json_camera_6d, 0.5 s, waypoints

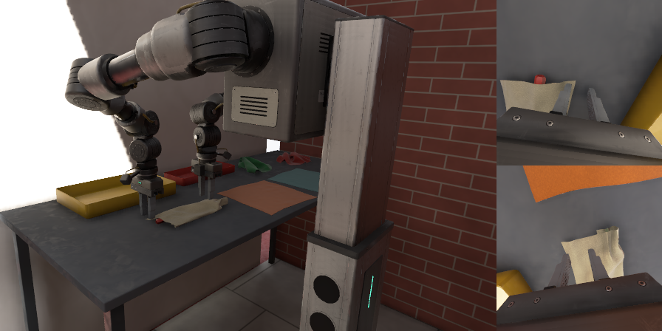R -150 101 1236, -5 97 25, 76 20 -61, 34. L -320 152 1105, -4 97 25, -77 -19 62, 30. Base. Camera 448, 4 -97 -25
{"right": {"position": [-0.150, 0.101, 1.236], "rotation": [0.643, -0.165, 0.748, 0.765, 0.196, -0.614], "gripper": 0.034}, "left": {"position": [-0.320, 0.152, 1.105], "rotation": [-0.643, 0.166, -0.748, -0.765, -0.188, 0.616], "gripper": 0.030}, "base": [0.000, 0.000, 0.000]}

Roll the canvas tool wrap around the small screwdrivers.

{"right": {"position": [-0.150, 0.101, 1.236], "rotation": [0.643, -0.165, 0.748, 0.765, 0.195, -0.614], "gripper": 0.034}, "left": {"position": [-0.325, 0.152, 1.109], "rotation": [-0.643, 0.166, -0.748, -0.765, -0.192, 0.615], "gripper": 0.031}, "base": [0.000, 0.000, -0.001]}
